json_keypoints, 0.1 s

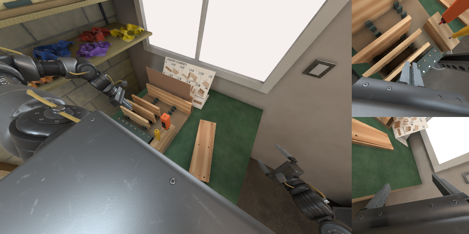R 509 -242 185, 74 57 -35, 47 -6 88, 110. L 335 537 206, 21 -36 -91, -78 -62 7, 6. Base. Head 34 55. Camera 110 40 766, 47 32 -82, 56 -83 0
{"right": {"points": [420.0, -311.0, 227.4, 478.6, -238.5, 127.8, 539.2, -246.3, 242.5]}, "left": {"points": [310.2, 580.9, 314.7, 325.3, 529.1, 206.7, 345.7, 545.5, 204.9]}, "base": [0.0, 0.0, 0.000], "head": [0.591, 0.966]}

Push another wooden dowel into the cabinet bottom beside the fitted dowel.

{"right": {"points": [420.2, -311.2, 227.2, 478.8, -238.6, 127.6, 539.4, -246.5, 242.3]}, "left": {"points": [358.5, 557.9, 329.1, 374.2, 502.7, 223.3, 390.7, 513.9, 221.8]}, "base": [0.1, 0.0, 0.000]}
